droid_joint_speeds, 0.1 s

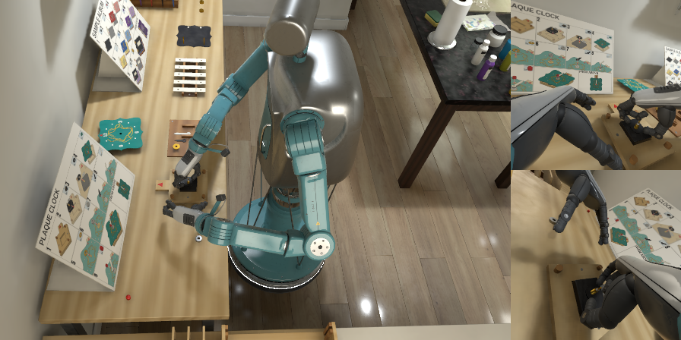R joints 40 0 -66 99 12 -79 32, 394 123 20, 0 0 -100, 76 65 1, 18, tips 17 24 107, 17 70 108, 6 43 74. L joints -13 33 12 119 78 -55 15, 391 237 62, 1 -79 -62, -100 -1 0, 96, tips 15 12 123, 21 -106 124, 4 -105 125. Torso joints 308. Base. Camera 313 1066 1333, -9 -60 -79, -100 4 8

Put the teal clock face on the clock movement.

[0.00, 0.00, 0.00, 0.00, 0.00, 0.00, 0.00, 0.82, 0.000, 0.000, 0.000, 0.000, 0.000, 0.000, 0.000, 0.000, 0.000, 0.00, 0.00, 0.00, 0.00, 0.00, 0.00, 0.00, 0.18, 0.000, 0.000, 0.000, -0.017, 0.000, 0.000, 0.005, 0.218, -0.174, 0.000, 0.000, 0.000, 0.00]
